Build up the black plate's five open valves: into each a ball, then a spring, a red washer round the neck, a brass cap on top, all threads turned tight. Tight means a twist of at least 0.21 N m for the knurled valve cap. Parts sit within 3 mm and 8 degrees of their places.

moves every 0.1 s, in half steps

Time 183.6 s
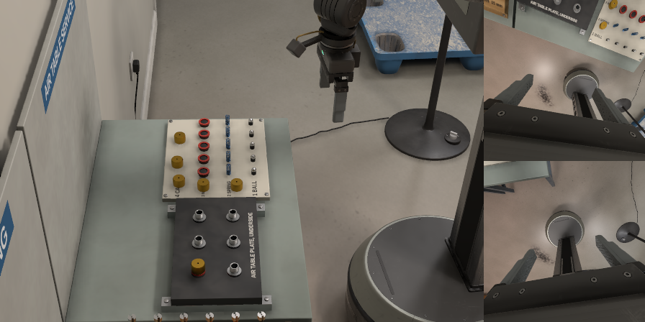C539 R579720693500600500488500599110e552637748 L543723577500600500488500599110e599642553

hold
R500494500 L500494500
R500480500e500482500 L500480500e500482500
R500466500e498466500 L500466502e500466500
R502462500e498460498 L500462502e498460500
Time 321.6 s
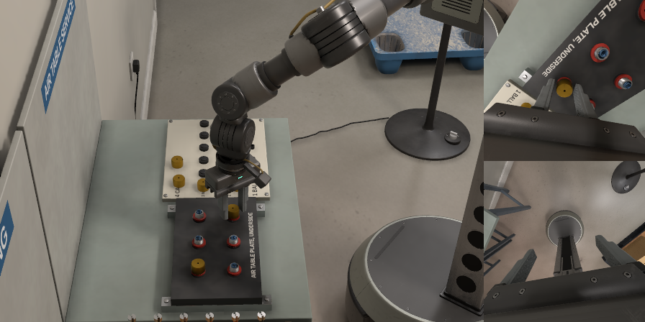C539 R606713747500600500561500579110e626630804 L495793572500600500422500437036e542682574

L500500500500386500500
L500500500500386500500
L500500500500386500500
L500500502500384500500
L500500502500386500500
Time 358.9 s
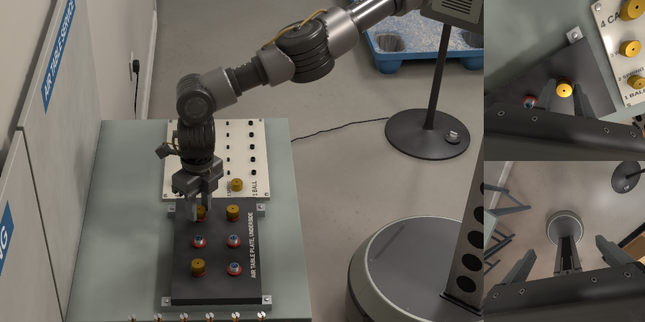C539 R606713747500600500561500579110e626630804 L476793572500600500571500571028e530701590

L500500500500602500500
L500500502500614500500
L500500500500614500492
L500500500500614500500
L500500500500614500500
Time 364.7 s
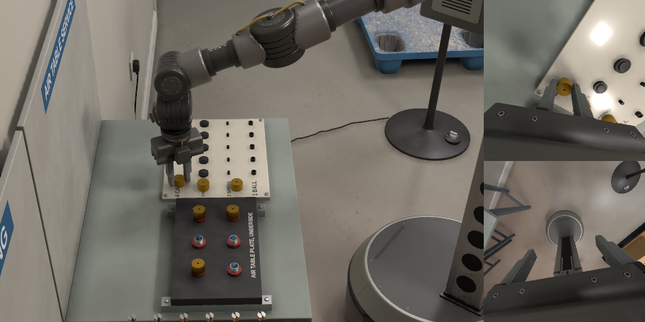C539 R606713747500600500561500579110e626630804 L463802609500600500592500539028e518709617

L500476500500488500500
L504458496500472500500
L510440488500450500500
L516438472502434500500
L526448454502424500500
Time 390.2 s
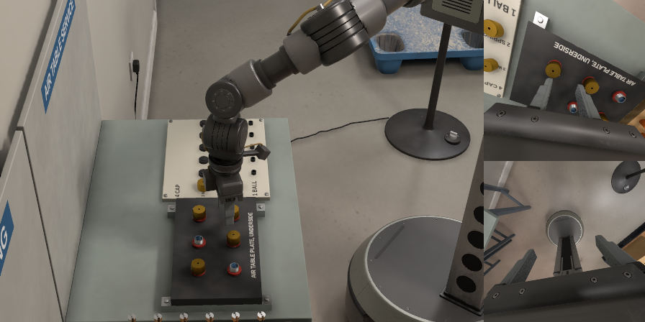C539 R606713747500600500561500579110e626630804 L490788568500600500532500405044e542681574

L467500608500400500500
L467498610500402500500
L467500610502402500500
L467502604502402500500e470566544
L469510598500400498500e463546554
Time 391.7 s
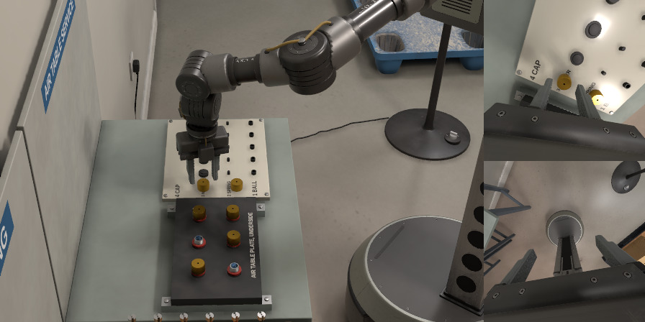C539 R606713747500600500561500579110e626630804 L478798605500600500597500526044e532708590

L502530500
L500522502500502500500
L500512500
hold
hold
hold
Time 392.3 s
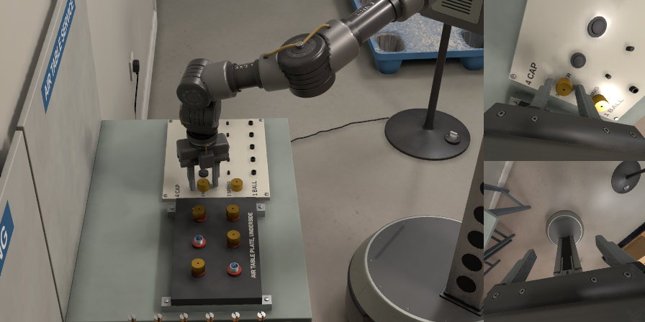C539 R606713747500600500561500579110e626630804 L478802606500600500597500525044e532711592

L500498500500500500477
hold
hold
L502500500
hold
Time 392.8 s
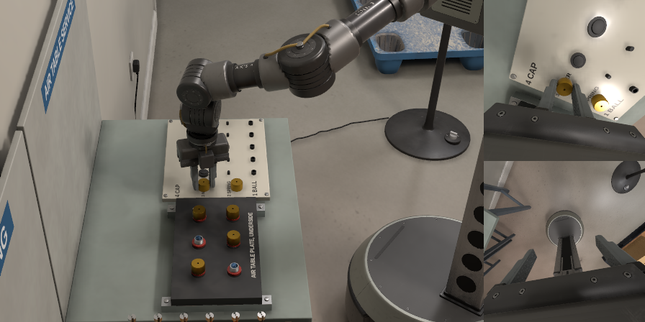C539 R606713747500600500561500579110e626630804 L478802606500600500597500525028e532711592

hold
L500490500500494500491
L500476500500484500500
L500456496500464500500
L500436488502438500500e502460478
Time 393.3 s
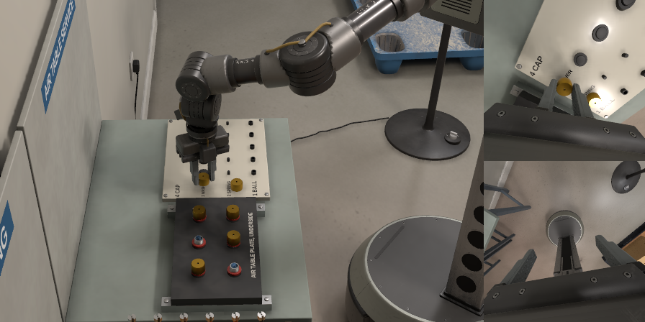C539 R606713747500600500561500579110e626630804 L478796605500600500590500543028e532708590

L500434472502418500500e502448474
L500446452500408500500e504456476
L501470432500404498500e506472482
L499486412500400500500e510484482
L497496398500402500500e508494490
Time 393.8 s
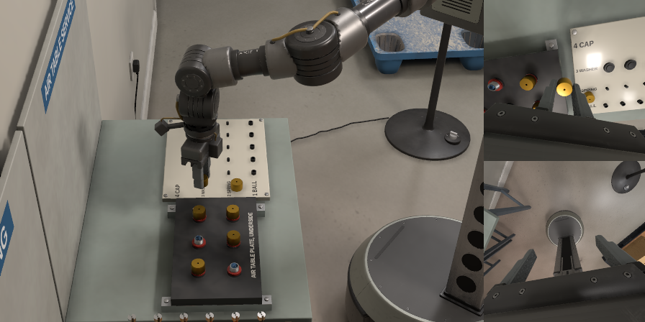C539 R606713747500600500561500579110e626630804 L478786588500600500526500597028e534699584

L497500392500402500500
L499500410500420500500
L501500446498450500500
L500498470498472500500
L498498478498480500500
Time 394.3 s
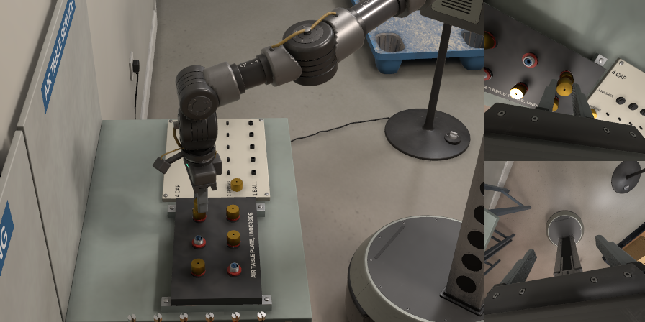C539 R606713747500600500561500579110e626630804 L477786571500600500473500596028e533700586

L498500478500480500500e490494514
L498500478500480500500e488494516
L500500478500480500500e486498522
L502502480500480500500e474504540
L498498478498480502500e474502538
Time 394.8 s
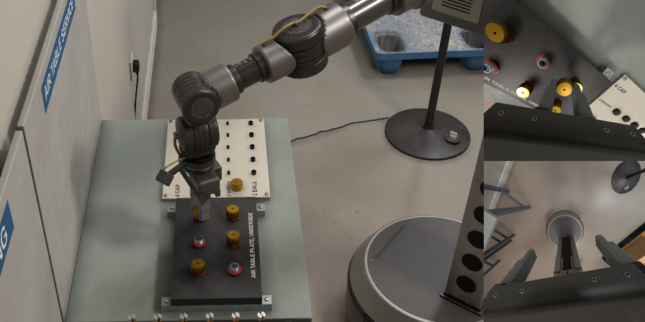C539 R606713747500600500561500579110e626629804 L477786565500600501455499589028e528699592

L496496478498480502500e484498520
L498500476500476500500e490502514
L502502472500470498500e494504510
L502502468500466500500e498508506
L502502468500466500500e502512504
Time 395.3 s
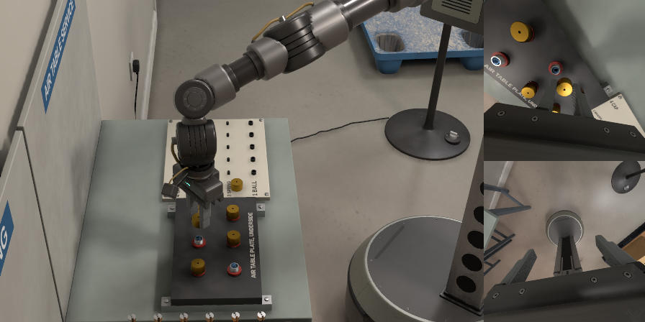C539 R606713747500600500561500579110e626630804 L477787558499600500434499575028e525700596

L500502470498466500500
L500504472498466500500
L500510474500468500500
L500510480500476500500
hold
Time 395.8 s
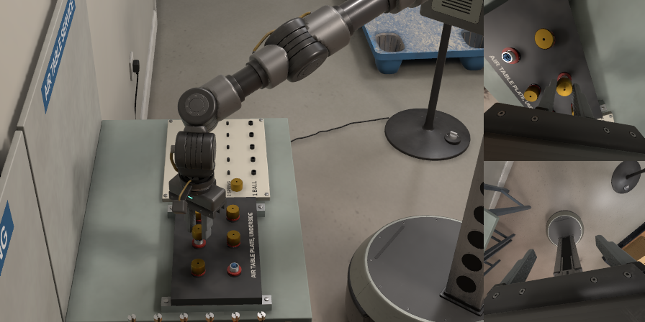C539 R606713747500600500561500579110e626630804 L477788552500600500417500556028e527704596

hold
hold
hold
L502506500
L502512500
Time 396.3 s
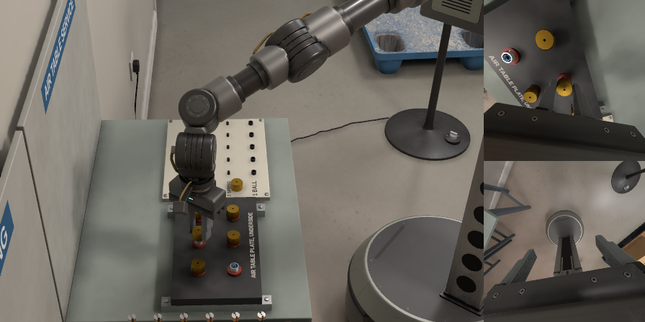C539 R606713747500600500561500579110e626630804 L477789552500600500417500555028e527705596

L500514500
L500512500
L500510500
L500506500500504500500
L502502500500522500500
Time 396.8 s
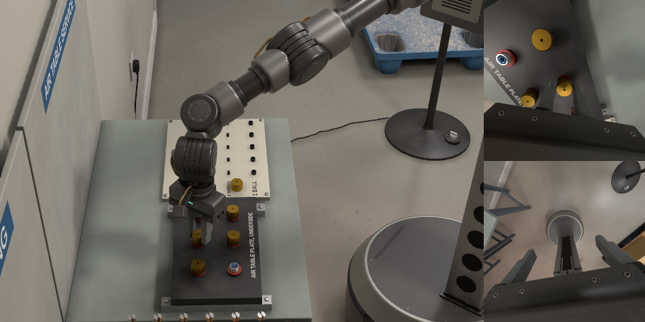C539 R606713747500600500561500579110e626630804 L477792552500600500418500558028e527707596

L502502500500548500500
L502502500500578500500
L500502500500602500500
L500502500500614498500e502474484
L500502500500616498500
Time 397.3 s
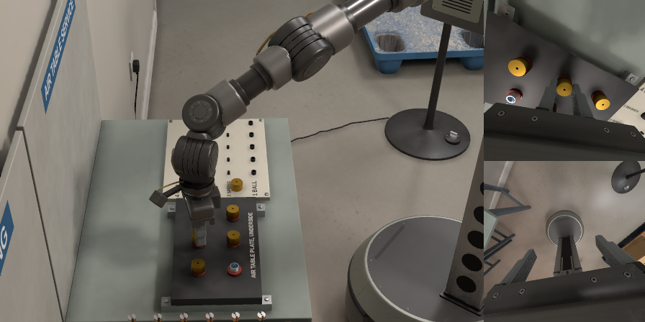C539 R606713747500600500561500579110e626630804 L477792552500600500486500599028e528702593

L502502500500614500500e502486490
L502502500500614500500
L502502500500616500500e500502500
L502502500500614500500
L502502500500614500500e498506504
